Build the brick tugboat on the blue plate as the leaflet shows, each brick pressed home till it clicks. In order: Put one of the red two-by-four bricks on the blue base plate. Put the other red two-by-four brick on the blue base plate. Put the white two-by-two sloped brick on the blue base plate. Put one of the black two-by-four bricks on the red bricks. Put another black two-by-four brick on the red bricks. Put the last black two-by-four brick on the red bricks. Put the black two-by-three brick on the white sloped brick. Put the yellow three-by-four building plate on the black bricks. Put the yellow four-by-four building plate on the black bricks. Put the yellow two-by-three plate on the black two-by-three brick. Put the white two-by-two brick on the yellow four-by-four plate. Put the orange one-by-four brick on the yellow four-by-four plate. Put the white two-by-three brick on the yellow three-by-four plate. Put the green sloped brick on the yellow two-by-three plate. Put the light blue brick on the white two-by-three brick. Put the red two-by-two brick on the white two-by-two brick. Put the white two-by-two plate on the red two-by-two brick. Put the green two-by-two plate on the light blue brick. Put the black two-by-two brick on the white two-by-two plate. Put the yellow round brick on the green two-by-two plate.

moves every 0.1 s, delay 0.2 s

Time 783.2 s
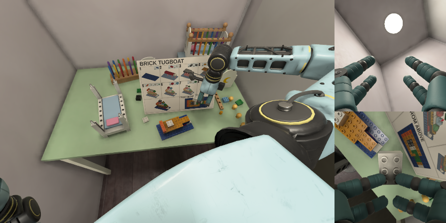C557 R548618343500600500537500593012t519487609i519515610m481511608r481489608e611542304 L427540252515405527581527552046t519531631i519468631m481469631r481531631e462610178 E466557

R452531477500456501500
R459533480500462501500
R468534485500471501500
R479533490500481501500
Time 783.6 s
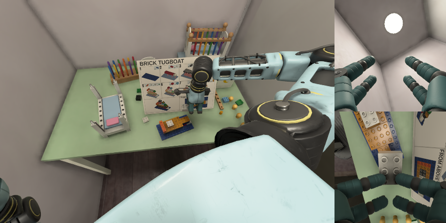C557 R534625336501600500491500600012t519487609i519515610m481511608r481489608e604550314 L427540252515405527581527552046t519531631i519468631m481469631r481531631e463610178 E466557

R488529494
R495520497500495500500
R499511498
hold
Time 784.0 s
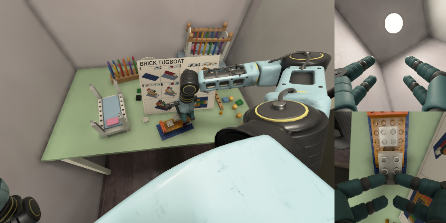C557 R525636332500600500464500593012t519487609i519515610m481511608r481489608e597558320 L427540252515405527581527552046t519531631i519468631m481469631r481531631e463610177 E466557

hold
hold
R501503500501501501500
R502505500
R502510499
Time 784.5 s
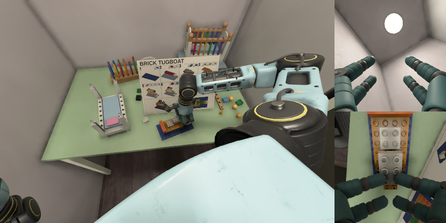C557 R525639332500600500463500593012t519487609i519515610m481511608r481489608e596559320 L427540252515405527581527552046t519531631i519469631m481469631r481531631e463610178 E466557

R501513499501500500500
R500515499
R499515499
R498511499
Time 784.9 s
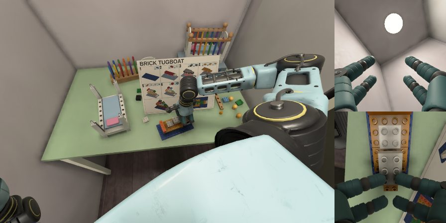C557 R525641332499600501463499593012t519487609i519515610m481511608r481489608e596559320 L427540252515405527581527552046t519531631i519468631m481469631r481531631e463610178 E466557

R497507499
R497504500
hold
hold
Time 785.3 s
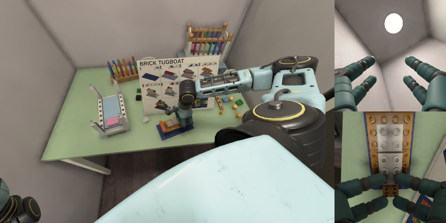C557 R525645332500600501463499593012t519487609i519515610m481511608r481489608e595561320 L427540252515405527581527552046t519531631i519468631m481469631r481531631e463610178 E466557

R500502498
R500502497i500496497
hold
Ri500495497
R500503500m500499500r500501499
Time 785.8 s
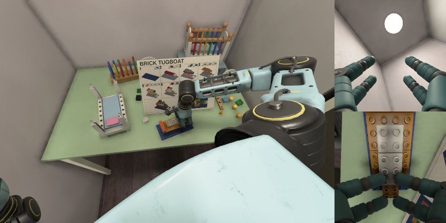C557 R524645332499600501463499593012t519487609i519515609m481511608r481489608e595562321 L427540252515405527581527552046t519531631i519469631m481469631r481531631e463610178 E466557

R500507501
R500512501
R500515500
R500517500t500504499i500494497m500498499r500502499
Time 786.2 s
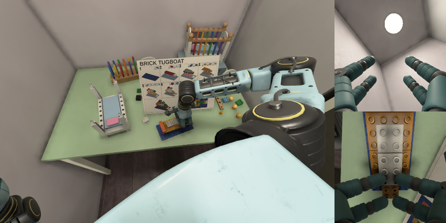C557 R524646332499600501463499593012t519486609i519514609m481511607r481489607e595562321 L427540252515405527581527552046t519531631i519469631m481469631r481531631e463610178 E466557

R500515500t500505499i500492496m500496498r500503498
R501513501t500506497i500490495m500495496r500505496
R501506501t500507497i500488494m500494495r500506496
R501499501i500487494
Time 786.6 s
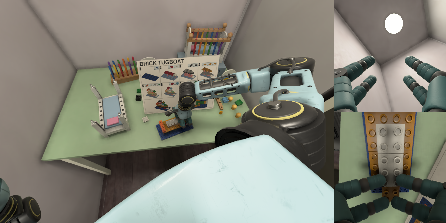C557 R524647332498600501463498593013t519487607i519515607m481508606r481491606e594562321 L427540252515405526581527552046t519531631i519468631m481469631r481531631e462610178 E466557

R501497501t500508497
Rm500497498
Rt500508496i500489493m500498499r500502499
Rt500506496i500490494m500500501r500500501
